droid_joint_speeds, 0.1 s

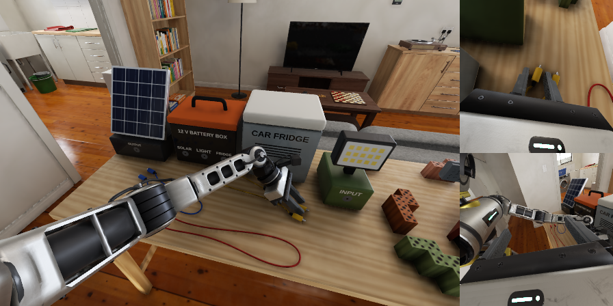R joints 9 30 33 138 -54 88 -22, 263 -170 354, 10 99 -7, 99 -10 -5, 110. L joints 52 3 -55 52 -94 65 -70, 511 -94 15, -8 -74 -67, -99 10 0, 30. Torso joints 407. Base. Camera 123 22 492, 76 20 -62, 25 -97 0

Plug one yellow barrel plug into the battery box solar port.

[0.00, 0.00, 0.00, 0.00, 0.00, 0.00, 0.00, 0.00, 0.00, 0.00, 0.00, 0.00, 0.00, 0.00, 0.00, 1.00, 0.000, 0.000, 0.000, 0.00]
